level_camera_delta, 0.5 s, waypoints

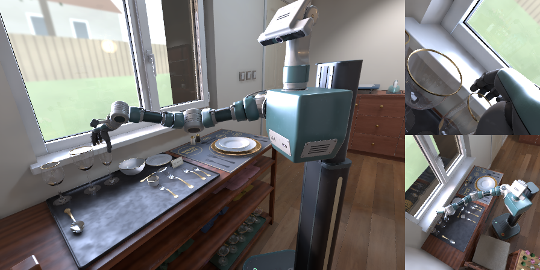R -484 289 818, -23 97 13, -86 -26 45, 77, tips 15 1 125, 21 93 126, 4 92 125, -13 93 122, -28 93 108. Base. Camera 1245, -2 31 95, 100 7 0

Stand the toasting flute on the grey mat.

R500500500500500500464t500520500i500480500m500484500r500485500l500487501 B500500500
